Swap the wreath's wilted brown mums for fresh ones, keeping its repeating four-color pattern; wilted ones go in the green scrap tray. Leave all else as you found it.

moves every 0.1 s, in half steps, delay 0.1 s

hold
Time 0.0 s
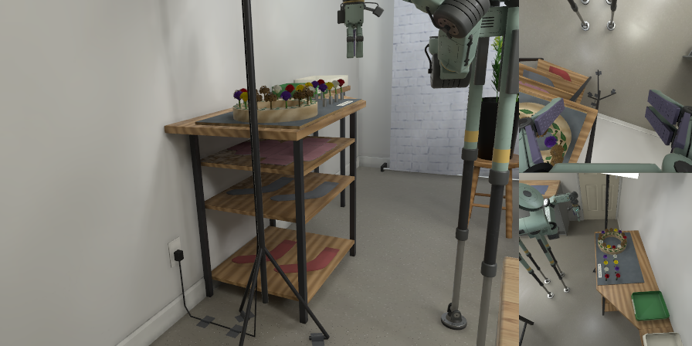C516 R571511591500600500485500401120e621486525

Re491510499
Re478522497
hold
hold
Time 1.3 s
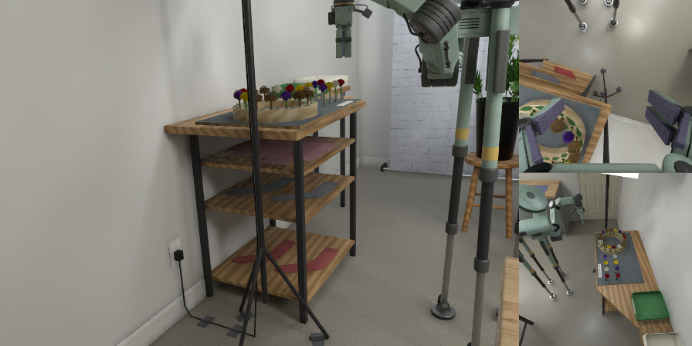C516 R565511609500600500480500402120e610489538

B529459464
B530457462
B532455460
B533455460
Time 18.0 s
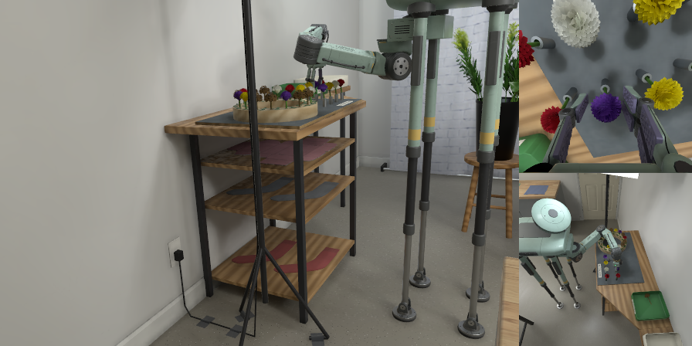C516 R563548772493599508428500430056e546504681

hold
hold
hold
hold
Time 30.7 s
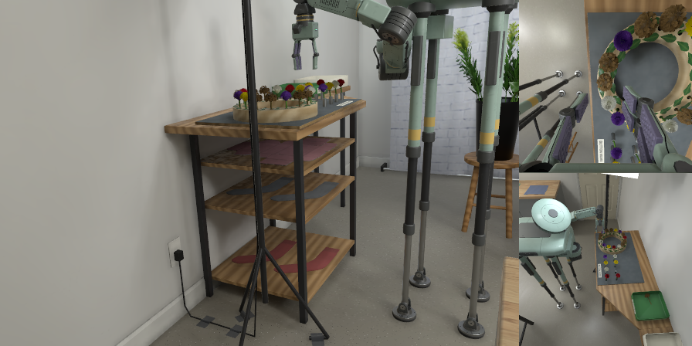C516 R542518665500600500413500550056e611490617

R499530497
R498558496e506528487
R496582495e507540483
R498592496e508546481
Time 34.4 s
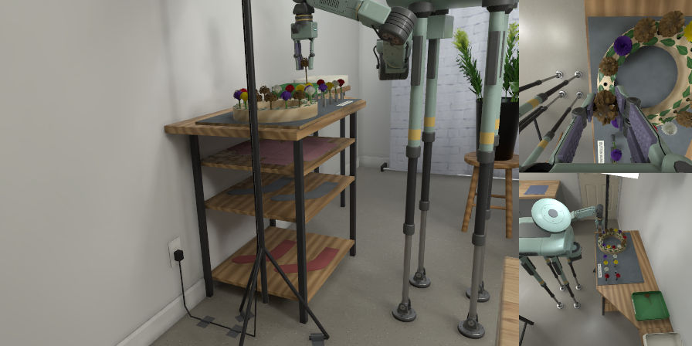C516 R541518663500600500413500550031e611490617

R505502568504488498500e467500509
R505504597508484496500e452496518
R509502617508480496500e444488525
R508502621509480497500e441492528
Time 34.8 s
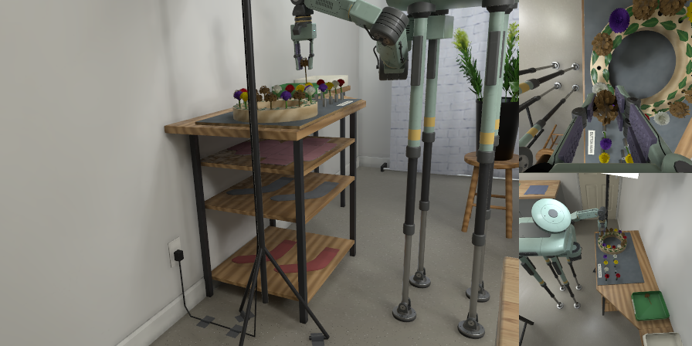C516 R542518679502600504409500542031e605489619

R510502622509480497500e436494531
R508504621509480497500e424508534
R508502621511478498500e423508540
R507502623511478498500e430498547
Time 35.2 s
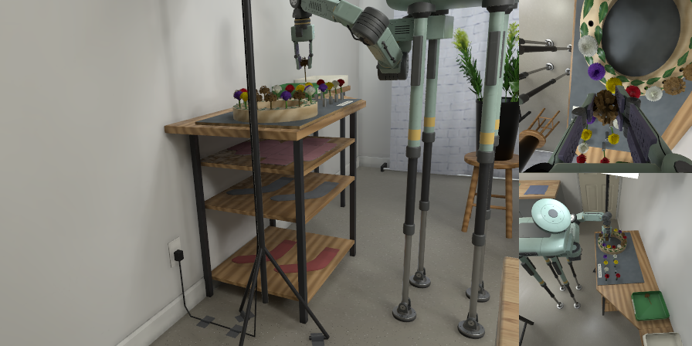C516 R544519703503600509404500528031e591488626

R508502621511478498500e427504552
R508502621511480498500
R507502623510480499500e432500562
R506502620510480499500e432504570
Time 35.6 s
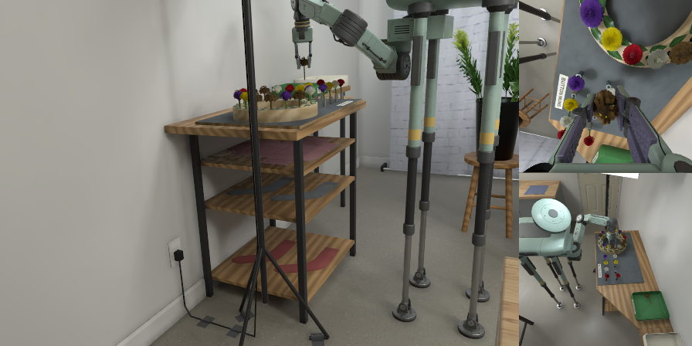C516 R546519728503599516401500514031e576488636

R507504623512478501500e425518575
R507504623512478501500e434512581
R507504623512478501500e437516587
R506502620511480502500e447508590
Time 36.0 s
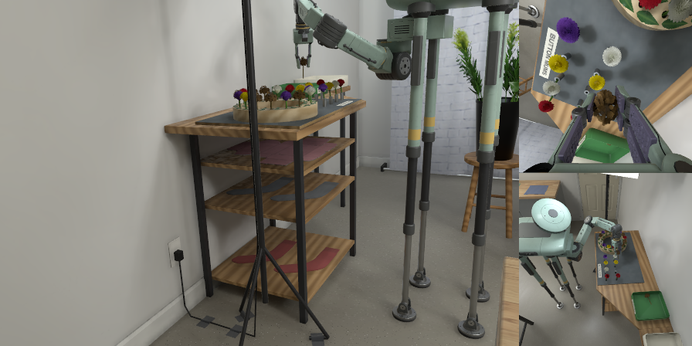C516 R548520753500597523400500499031e562489652

R506502620511480502500e450514596
R507502623511478502500e458510599
R505502621511478502500e461516604
R505502619511478502500e474506600
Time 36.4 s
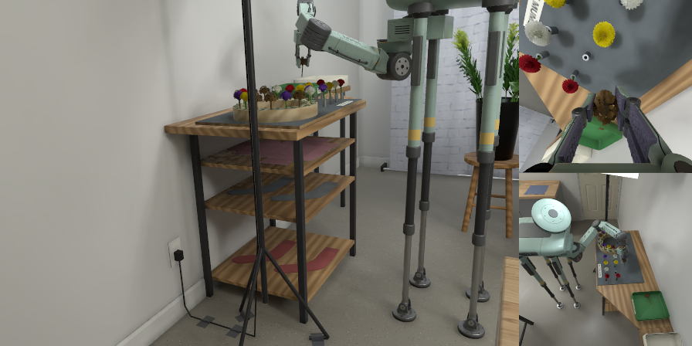C516 R550520778495596529401500484031e552492672

R505504621511478502500e479510606
R506502624509478504500e486510611
R506502624509478504500e495504608
R504502620511480505500e506496603
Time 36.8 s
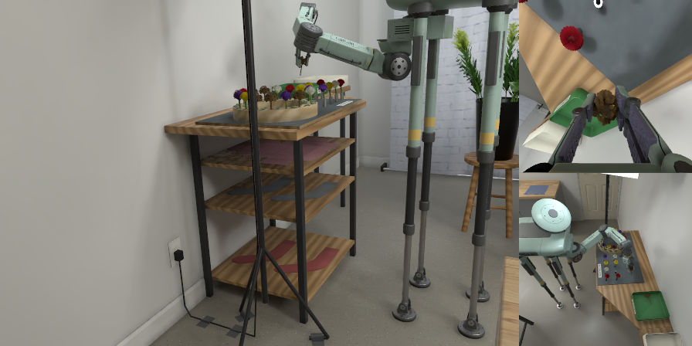C516 R552521803490594533405500470031e548493695

R505502619511480505500e508510607
R504502620511478505500e514512608
R504504623510478507500
R504502620510478507500
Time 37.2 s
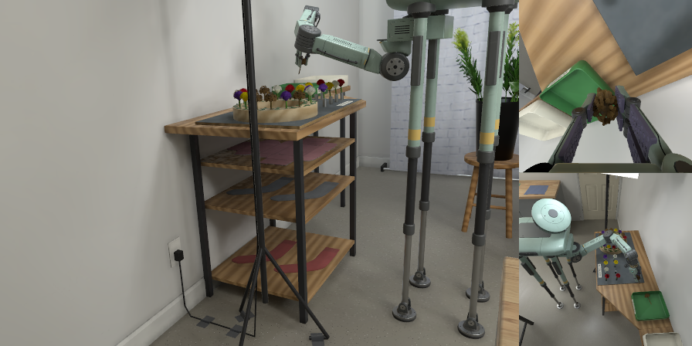C516 R553521827483591537410501456031e550494717

R505502619510478507500
R502506619510478507500e552496602
R501516616509480508500e557502598
R502528608509480508500e557512594
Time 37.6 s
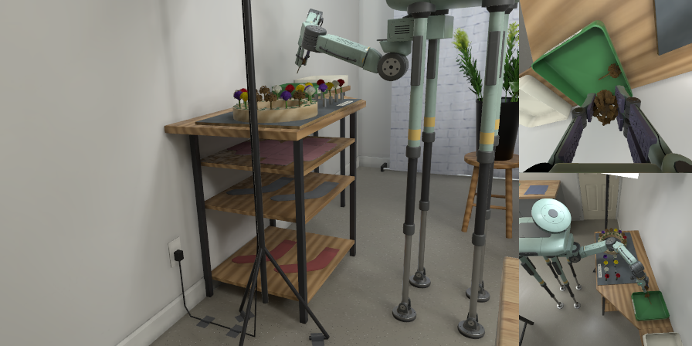C516 R555522852474588539418501443031e559494739

R501550595507484507500e551526582
R500570579504488505500e543536565
R497586558e525548546
R496594538e508548524
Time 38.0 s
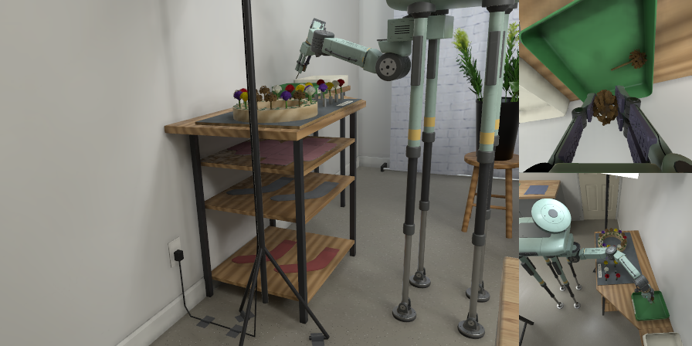C516 R557534870467586538424500435031e570498757

R494590520
R494574508502500501500
R497548501
hold
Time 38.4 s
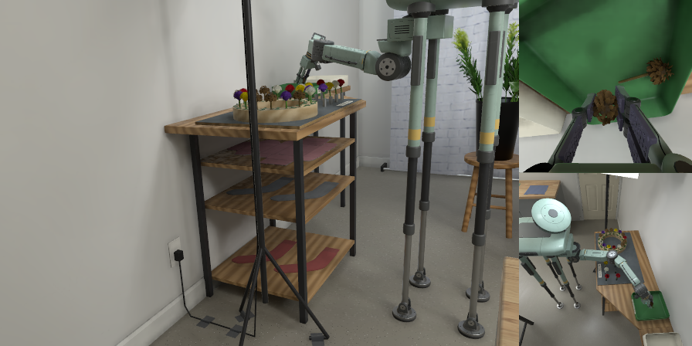C516 R556550874467586539424500435031e571507761

R498504499
hold
hold
R500500500500500500525
hold
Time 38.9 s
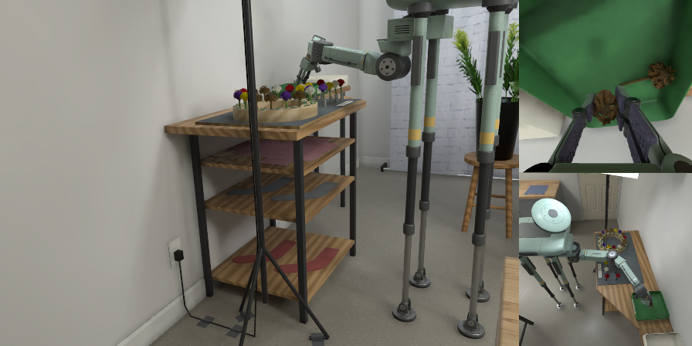C516 R556551874467586539424500435031e570509761

hold
hold
hold
hold
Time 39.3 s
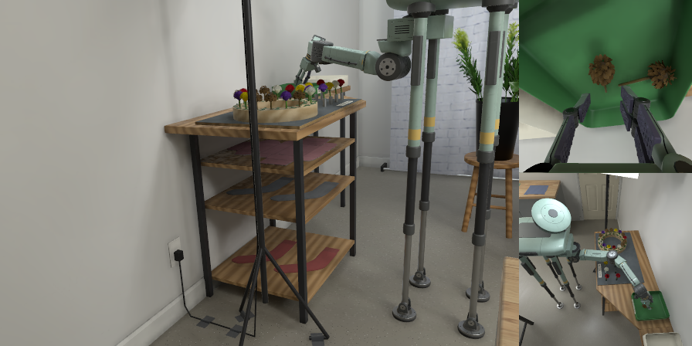C516 R556551874467586539424500435054e570509761

R501488498
R504468493
R512442486498502499500
R516418477495508497500e503456488
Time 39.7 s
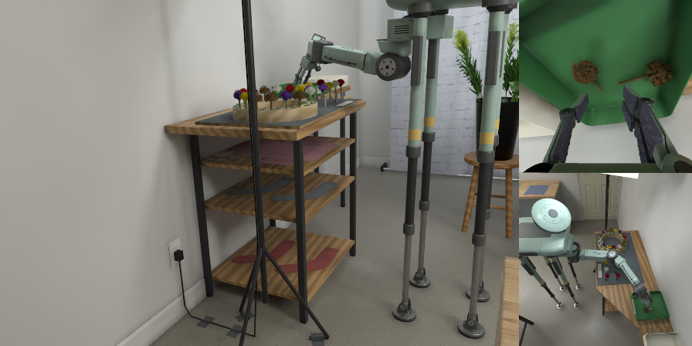C516 R557549874467586539424500435056e570507760

R521410458491514492500e495448475
R522418435489516491500
R519446414487516491500
R517472399487516491500
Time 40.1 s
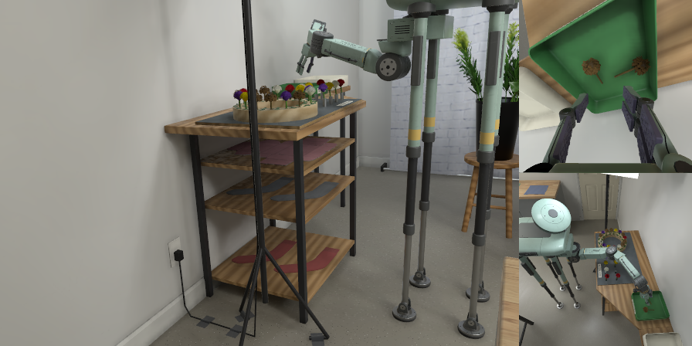C516 R561532866473589537419500441056e568499755

R517492389487518491500e445492420
R519504385485518490500e450492413
R518508387484518492500
R518510387484516492500
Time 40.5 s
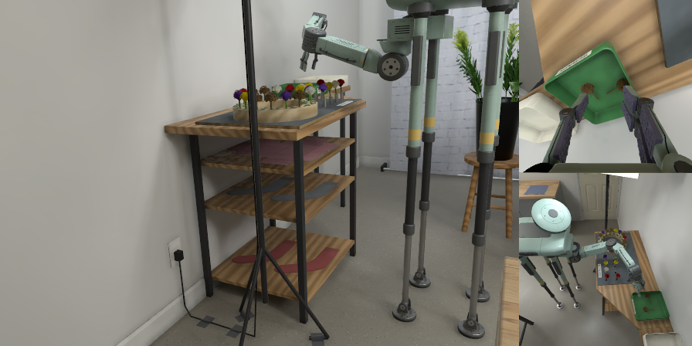C516 R564528844482593532413500451056e558496739

R515512387484516492500
R515510385484518492500
R516508386483518493500e475506423
R517508389483516493500e481504425
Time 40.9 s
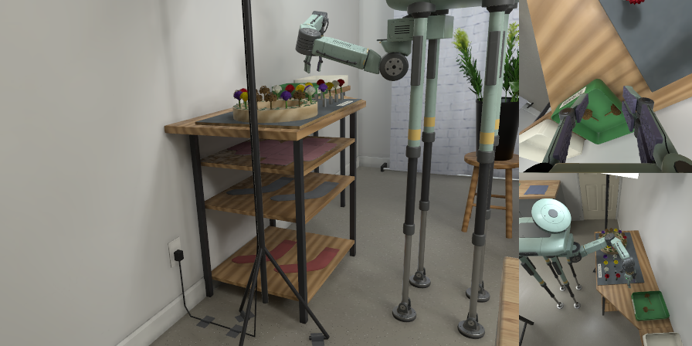C516 R567530821490596525407500462056e550497723

R517508389484516494500e484506427
R515510387484516494500e486512428
R514508404486514496500e491508438
R511506430488512497500
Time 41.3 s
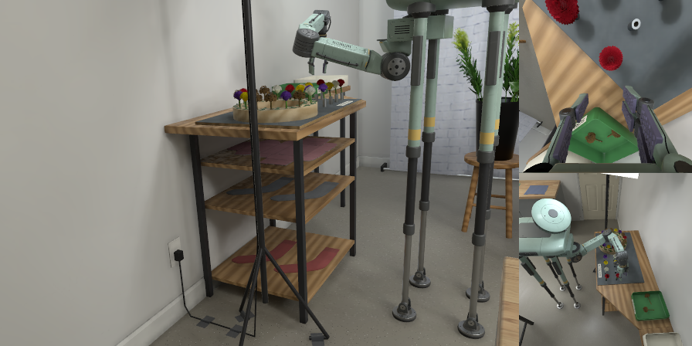C516 R571531798495599516404499473056e546499707

R506504458491508496500
R503502481
R501502496
hold
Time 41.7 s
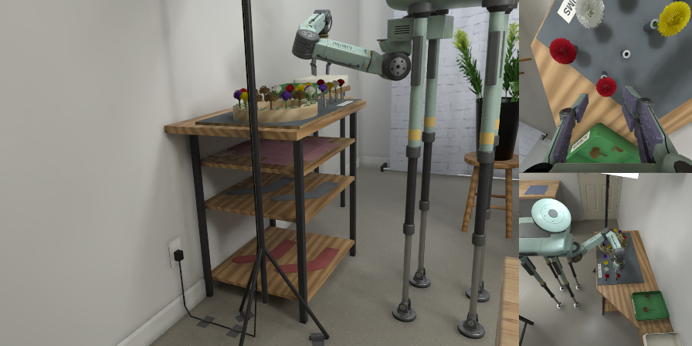C516 R572532788498599511402500479056e545500701

hold
R500520500
R501538498
R501556498
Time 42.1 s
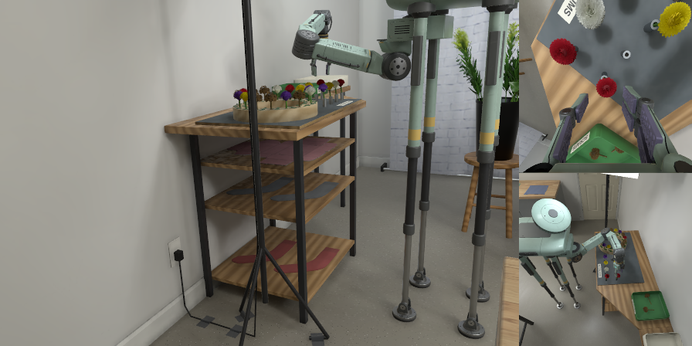C516 R572533788498599510402500479056e545500701

R500560500
R500558500e494524491
R500542500
R501524498
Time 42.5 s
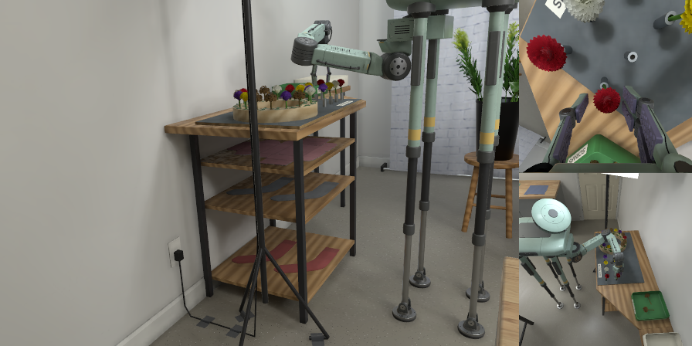C516 R572545788498599510402500479056e544506699

hold
hold
hold
hold
R500500500500500500476
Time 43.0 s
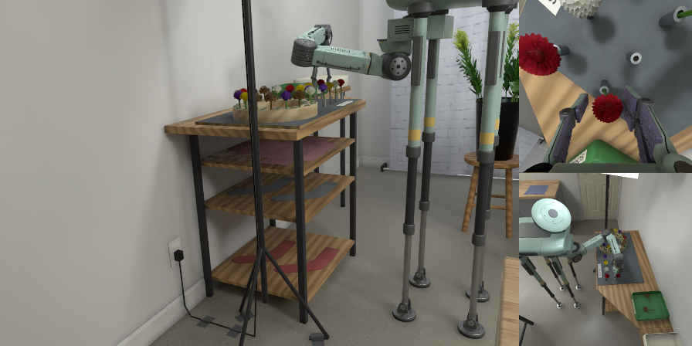C516 R572548788498599510402500479056e543508699

hold
hold
hold
hold
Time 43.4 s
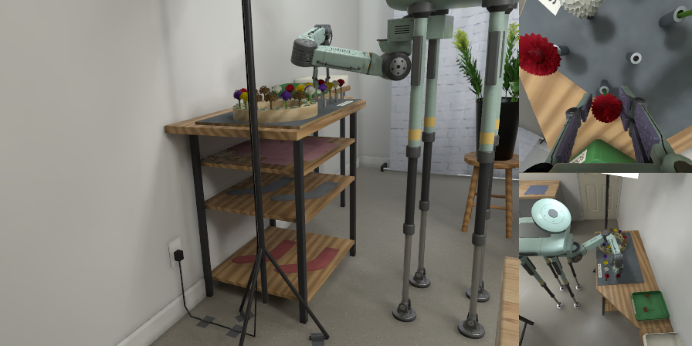C516 R572548788498599510402500479040e543508699

hold
hold
hold
R500496500
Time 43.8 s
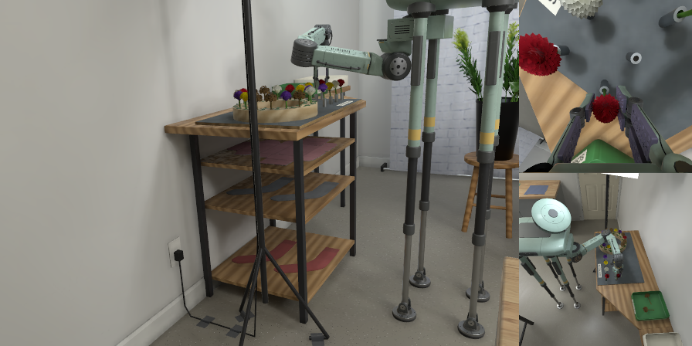C516 R572548788498599510402500479034e543508699

R500480500
R500456500
R500428500
R500408500
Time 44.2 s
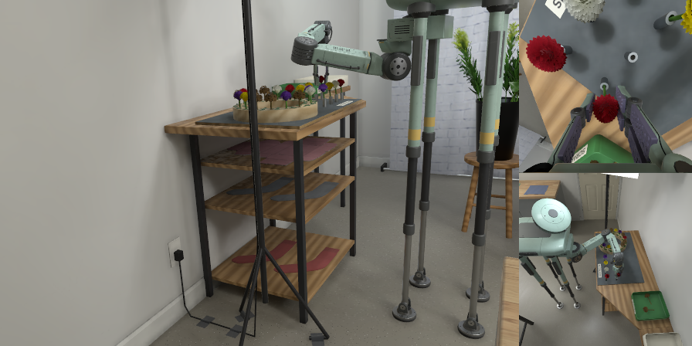C516 R572542788498599510402500479033e544506699

R500400500e517446511
R500402500e518444509
R500420500
R500446500
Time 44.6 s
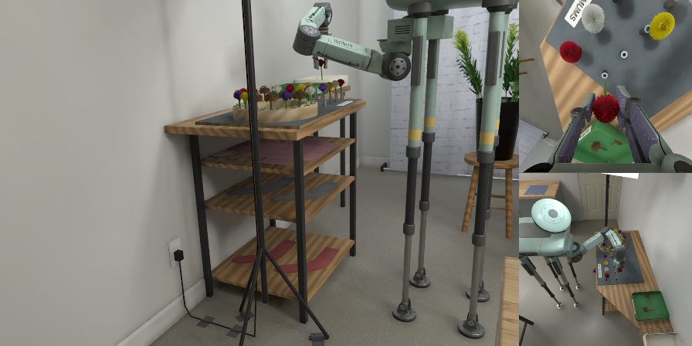C516 R572522788498599510402500479033e547496701

R500476500
hold
hold
hold
R495502479502504501500
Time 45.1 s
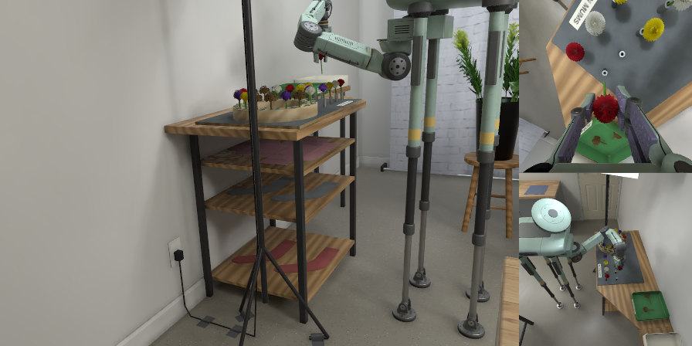C516 R572517788498599510402500479033e548492703

R490500454502508501500e496508452
R481500425502512501500e504496411
R477500405502516501500e510496391
R475500394502518501500e519496378
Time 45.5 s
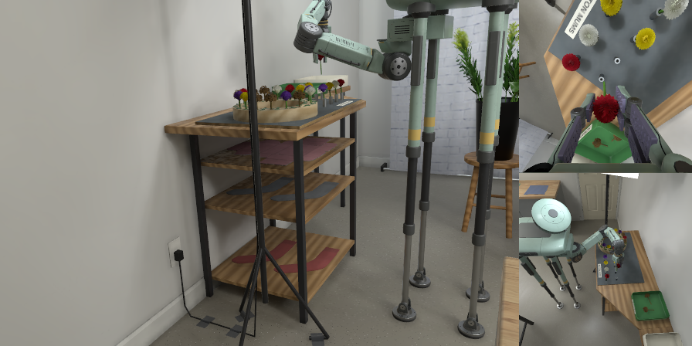C516 R570517779498599511401500484033e548493693

R474500388500520500500e524508379
R473500390500518500500e535506379
R474500388500520500500e548502378
R474500391502520501500e556502384
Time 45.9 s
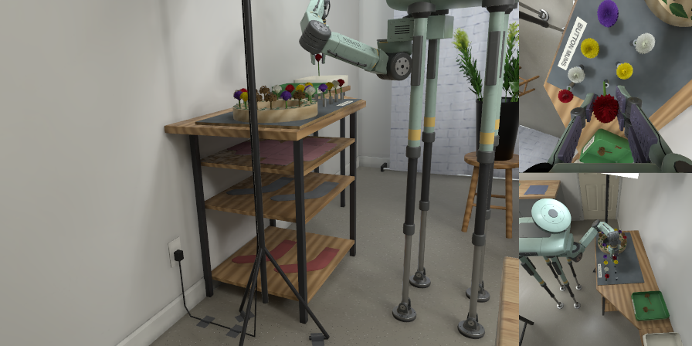C516 R565517757498599513400499497033e553494668

R474500388502520501500e564506386
R474500391500518500500e570506395
R474500391500518500500e575508406
R474500391500518500500e583506411
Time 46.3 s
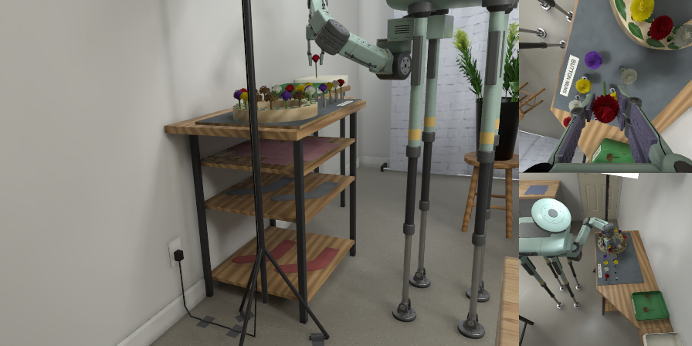C516 R559517735499599515401498510033e565495644

R474500388502520501500e593500418
R473500390502520501500e593498430
R472500387500520500500e597492438
R474500391500518500500e587494453
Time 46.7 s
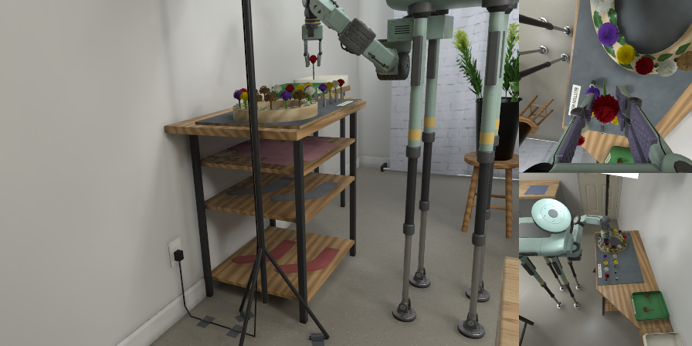C516 R554517712501599517403497524033e584496627

R474500391501518503500e582496461
R473500393502520501500e573496470
R473500390502520501500e566494477
R475500394500518500500e559488484
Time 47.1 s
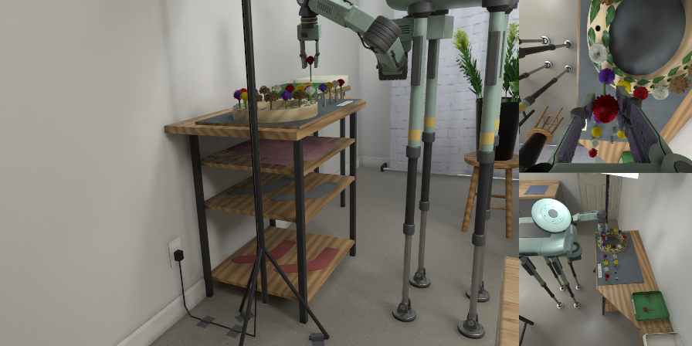C516 R548517690503598518407496537033e601496618

R475500397499518502500e545496487
R482500423499514502500e531492494
R486502445500510500500e524486500
R493500471500506500500e518484502
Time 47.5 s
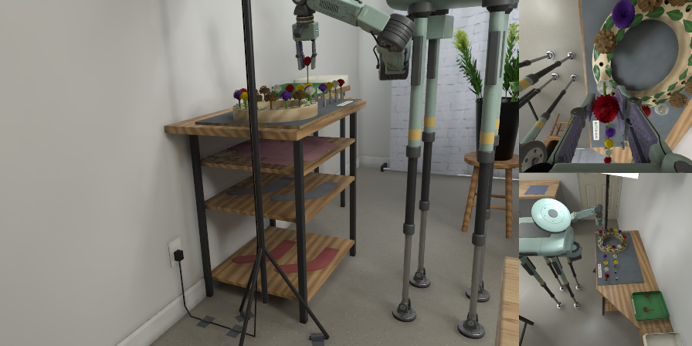C516 R543517670505598518412495547033e610495615

hold
hold
hold
hold
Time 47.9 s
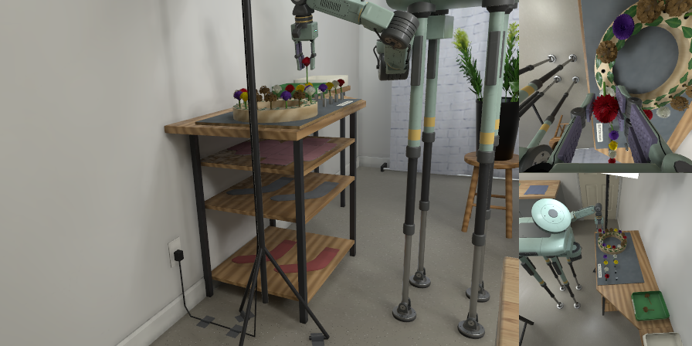C516 R543517666505598519413495550033e612493615

R499520502
R499544502
R500568500e507534486
R500576500e513536485
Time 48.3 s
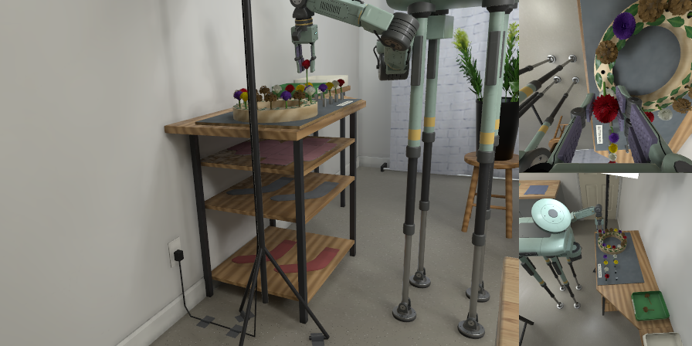C516 R542521666505598518413496550033e612495614

R500572500e509536487
R500560500e507530490
R500554500
R500548500
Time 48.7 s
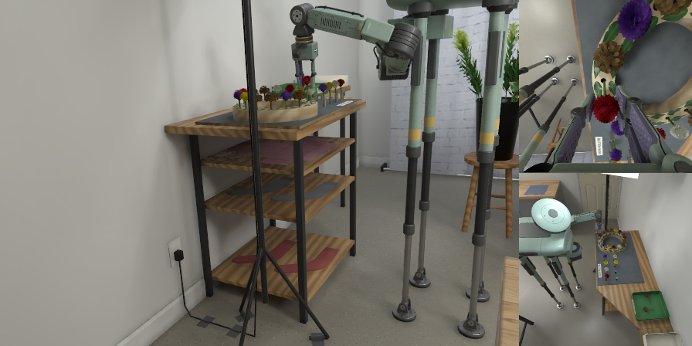C516 R542536666506598518413496550033e614502612

R500544500
R500536500
R500522500e504506498
hold
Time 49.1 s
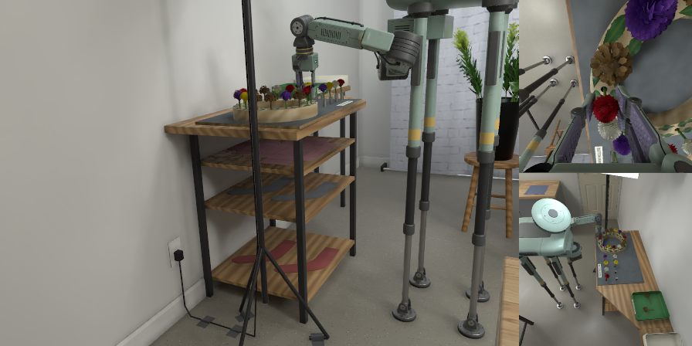C516 R542545666506598518413496550033e614508610

hold
hold
R500500500500500500523
hold
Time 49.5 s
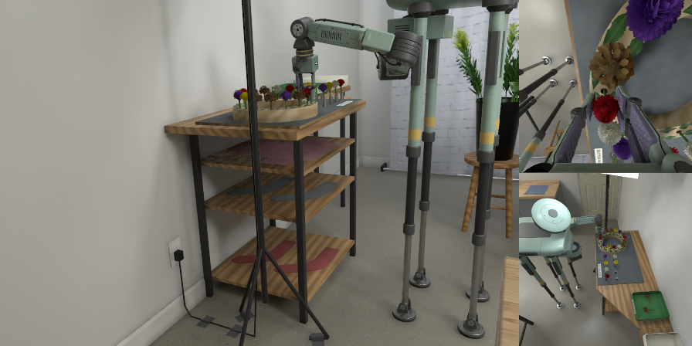C516 R542546666505598518413495550033e615507610

hold
hold
hold
hold
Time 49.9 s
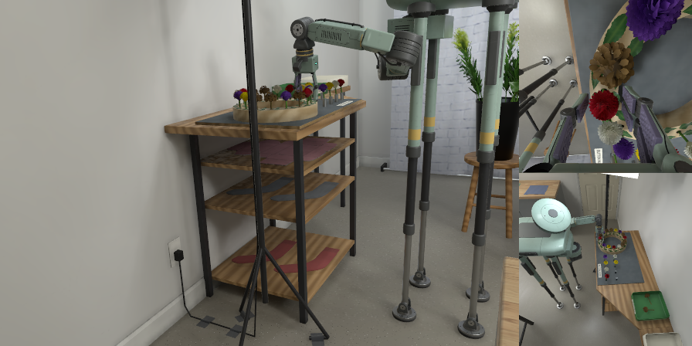C516 R542546666505598518413495550056e615507610

R500490500
R500472500
R498450499
R498430496e495462511
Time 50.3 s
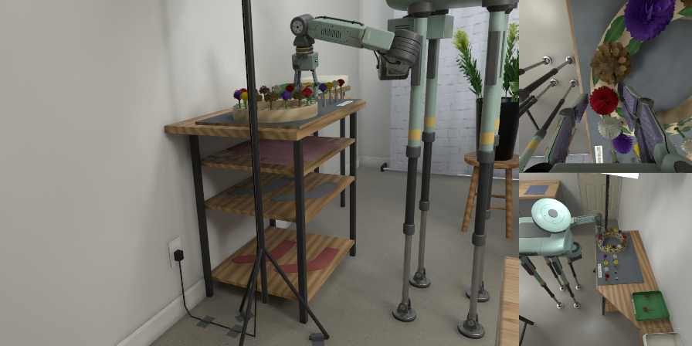C516 R542542666505598518413495550056e615506610

R492432487496504502500e491460513
R482452476491512503500e484468513
R472478467485520504500e482472512
R468494462481526507500e491464513
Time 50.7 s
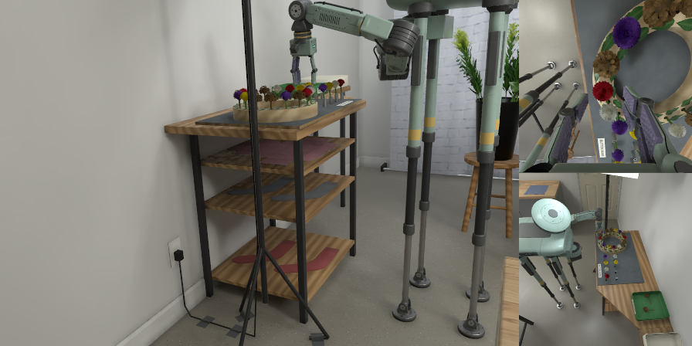C516 R540530663504599514416496554056e613499613

R471502461481526507500e498464513
R473504465483522508500
R481502475488516507500
R492500487
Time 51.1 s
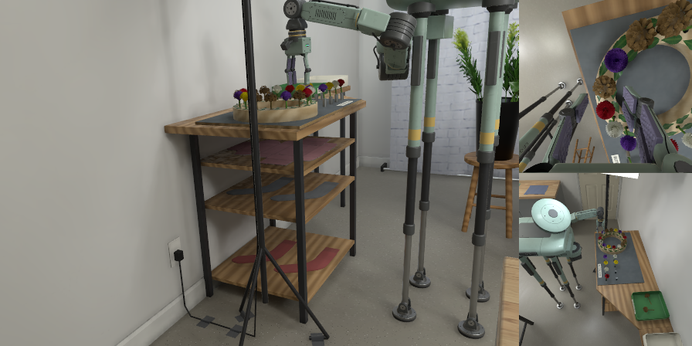C516 R534531655501600501426500568056e611494615

R498500496
hold
hold
R502518501
R500538500
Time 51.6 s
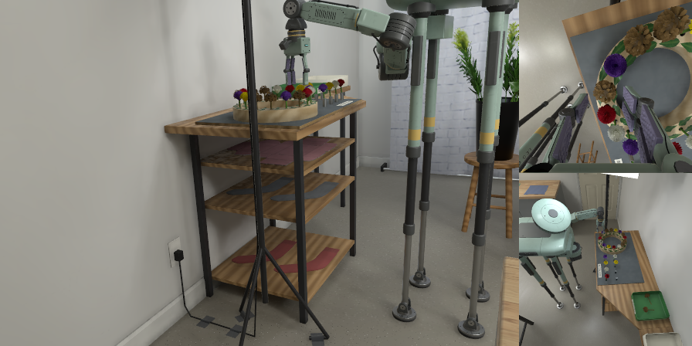C516 R533531655500600500428500569056e611494615

R499556502e504524491
R497560501e506520492
R499556502
R500542500
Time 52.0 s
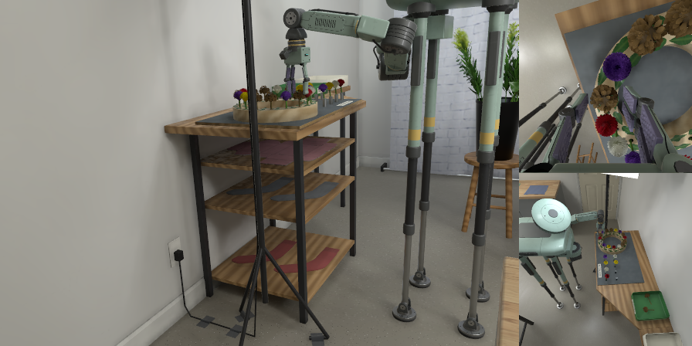C516 R533540655500600500428500569056e611498614

R500524500
R500508500
hold
hold
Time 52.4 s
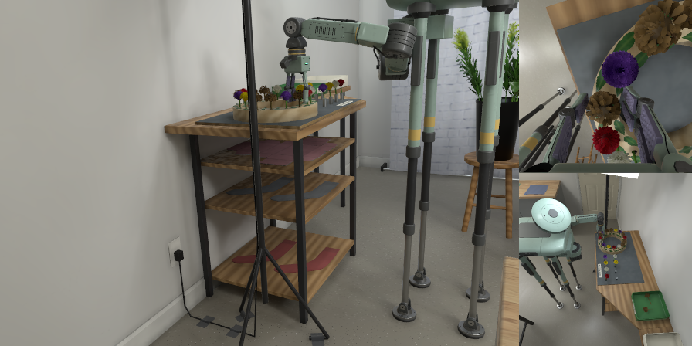C516 R533546655500600500428500569056e611501613

R500500500500500500474
hold
hold
hold
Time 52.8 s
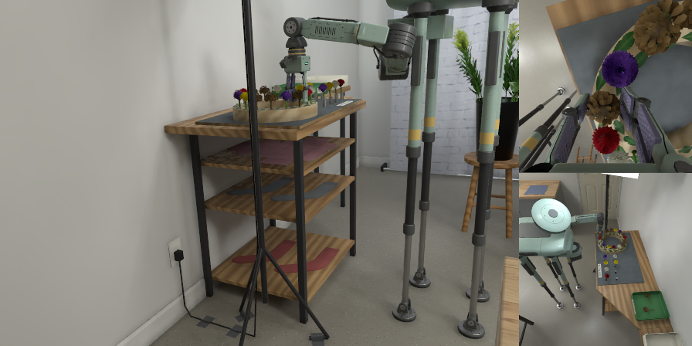C516 R533546655500600500428500569047e611501613

hold
hold
hold
hold
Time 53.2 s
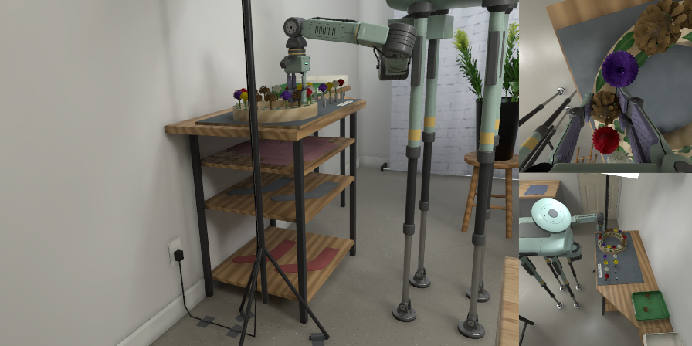C516 R533546655500600500428500569036e611501613

R500490500
R500472500
R498446499
R498422499500500500496e498460513
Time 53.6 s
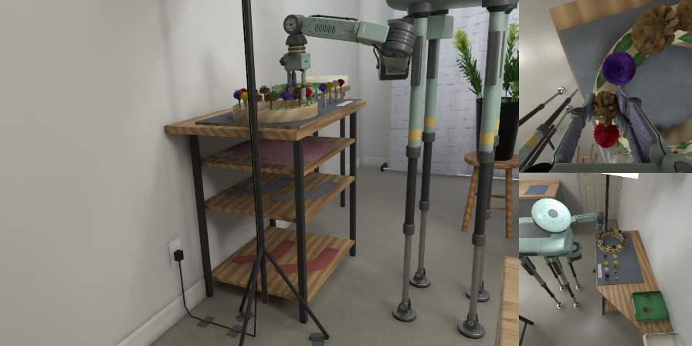C516 R533543655500600500428500569033e611500613

R498408499e497448519
R498402499e492456519
R498418499e484478513
R498442499
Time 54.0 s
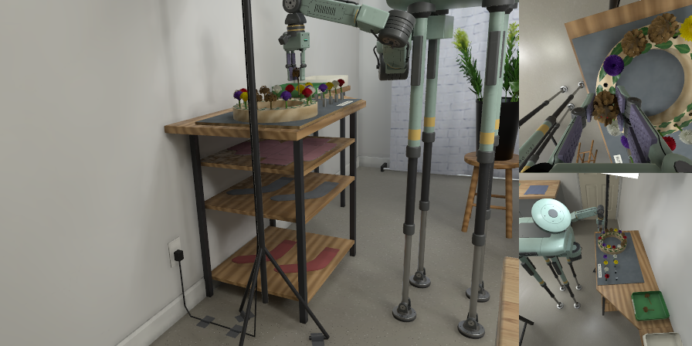C516 R533524655500600500428500569032e610492616

R498466499
R500484500
hold
hold
